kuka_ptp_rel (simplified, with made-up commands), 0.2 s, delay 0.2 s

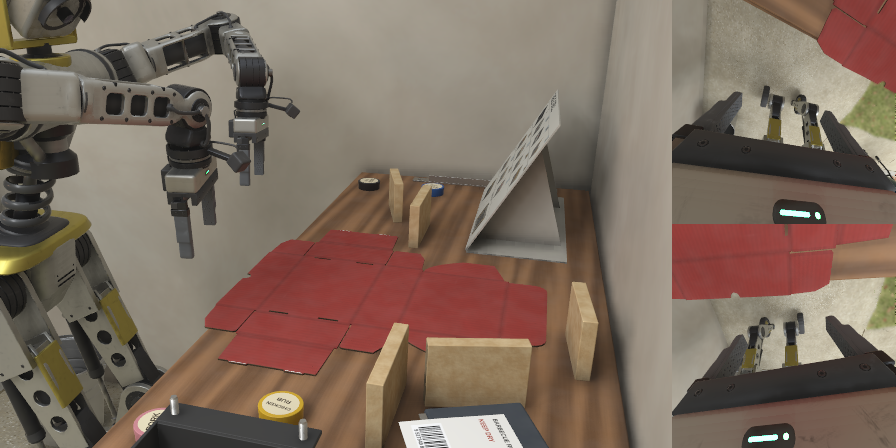R joints 111 48 -112 117 103 -74 61, 388 -164 124, 0 9 -100, 6 -99 -9, 110. L joints 114 54 -115 122 102 -74 67, 367 188 124, 0 -9 -100, 6 -99 9, 110. Torso joints 422. Base. Camera 796 -1136 515, -17 92 -34, 98 19 0

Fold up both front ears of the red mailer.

R: PTP_REL {A1 0.05, A2 0.08, A3 0.00, A4 0.14, A5 -0.02, A6 0.00, A7 0.07}
L: PTP_REL {A1 0.05, A2 0.04, A3 0.01, A4 0.13, A5 -0.02, A6 -0.02, A7 0.10}
SET_base({forward 34.3, left -1.2, turn_left -3.30})
